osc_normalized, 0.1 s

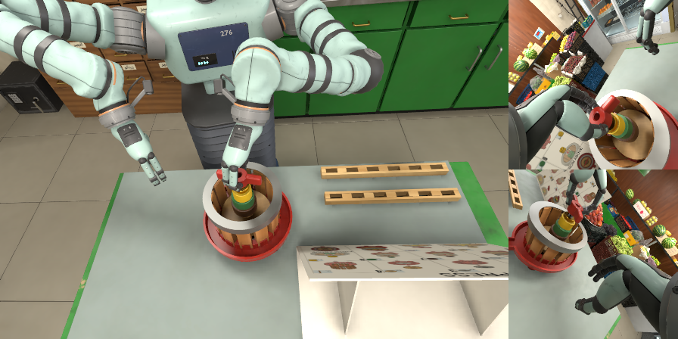R 485 -168 203, 0 0 -100, 94 35 0, 44, tips 13 11 105, 20 68 105, 5 67 105. L 557 9 227, -2 -1 -100, -87 49 1, 25, tips 14 -20 104, 20 -59 106, 5 -57 105. Base. Camera 892 25 686, -60 2 -80, 15 98 -8

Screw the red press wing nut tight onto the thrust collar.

[0.000, 0.000, 0.000, 0.000, 0.000, 0.000, -0.10, 0.000, 0.000, 0.000, 0.000, 0.000, 0.000, 0.000, 0.000, 0.000, 0.001, 0.000, 0.009, 0.000, 0.001, -0.118, 0.74, 0.000, 0.000, 0.000, 0.000, 0.000, 0.000, 0.000, 0.000, 0.000, 0.000, 0.000, 0.000]
